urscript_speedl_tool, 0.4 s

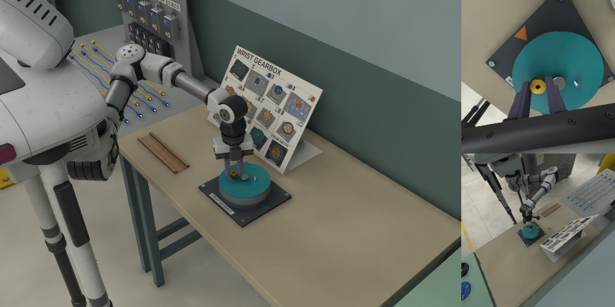R -5 911 1077, 0 100 0, 98 0 19, 24. Base. Camera 998, -1 62 79, 100 2 0

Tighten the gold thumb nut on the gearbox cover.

speedl(in_tool([0.000, 0.000, 0.000, 0.02, 0.00, 2.07]), a=5)
rq_move(255)
set_base([0.000, 0.000, 0.000])
